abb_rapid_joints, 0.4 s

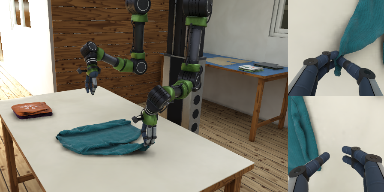R joints 10 -7 123 42 -106 105, 427 -206 173, 9 -1 -100, -18 -98 -1, 26, tips 0 -22 145, 12 21 146, -12 21 146. L joints 19 0 98 34 -111 64, 445 286 55, 10 5 -99, -25 -97 -7, 0, tips 0 9 145, 12 -2 147, -12 -3 146. Torso joints 711. Base. Camera 1194 1069 609, -65 -70 -30, -74 67 3
T_ROB_R: MoveAbsJ [9.6,-6.7,123.2,42.3,-105.5,104.9], vmax, fine, tool0;
T_ROB_R: g_MoveTo 26.2;
T_ROB_R: Set_thumb [0.0,-22.2,145.3];
T_ROB_R: Set_index [11.5,21.2,146.3];
T_ROB_R: Set_middle [-11.5,21.0,146.2];
T_ROB_L: MoveAbsJ [18.7,-0.5,97.6,34.3,-111.2,63.7], vmax, fine, tool0;
T_ROB_L: g_MoveTo 0.0;
T_ROB_L: Set_thumb [0.0,9.1,144.7];
T_ROB_L: Set_index [11.5,-2.4,146.7];
T_ROB_L: Set_middle [-11.5,-2.9,146.4];
Set_torso [711.1];
Set_base [0.0,0.0,0.0];

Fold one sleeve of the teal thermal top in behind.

T_ROB_R: g_MoveTo 26.6;
T_ROB_R: Set_thumb [0.0,-22.1,145.3];
T_ROB_R: Set_index [11.5,21.1,146.4];
T_ROB_R: Set_middle [-11.5,20.8,146.2];
T_ROB_L: MoveAbsJ [20.6,4.6,94.0,31.6,-113.2,57.8], vmax, fine, tool0;
T_ROB_L: Set_thumb [0.0,-13.9,132.2];
T_ROB_L: Set_index [11.5,15.6,136.8];
T_ROB_L: Set_middle [-11.5,15.0,136.6];
Set_base [0.1,0.0,0.0];
